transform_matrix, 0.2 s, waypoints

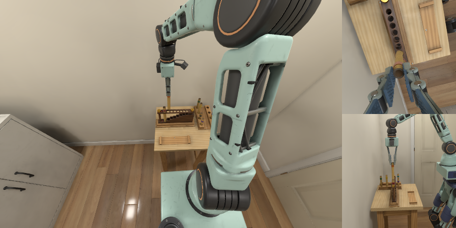R 506 116 328, 1 -1 -100, -100 3 -1, 18. Base. Camera -5 131 761, 62 -4 -78, -6 -100 0
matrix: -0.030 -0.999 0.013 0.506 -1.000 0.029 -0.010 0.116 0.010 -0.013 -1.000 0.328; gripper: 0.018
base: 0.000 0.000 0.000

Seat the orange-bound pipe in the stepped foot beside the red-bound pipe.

matrix: -0.029 -1.000 0.011 0.504 -1.000 0.029 -0.005 0.122 0.004 -0.011 -1.000 0.325; gripper: 0.010
